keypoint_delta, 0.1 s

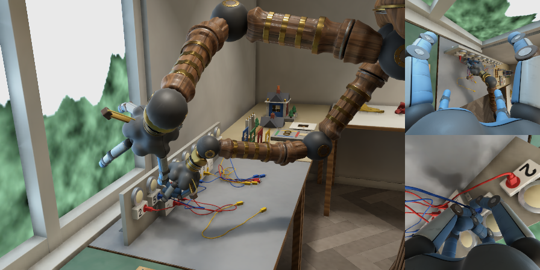R -158 637 1314, -59 77 24, -72 -63 29, 0, tips 0 19 150, 10 -6 173, 0 -24 110, -10 -7 172. L -168 308 955, -33 51 79, -47 -82 33, 195, tips 0 110 179, 110 0 179, 0 -110 179, -110 0 179. Base. Camera 747, -1 29 96, 100 3 0

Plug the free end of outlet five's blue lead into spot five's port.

R485497506499498500499497500t500504495i484507490m500498504r516508490 L499500500501501500501501500
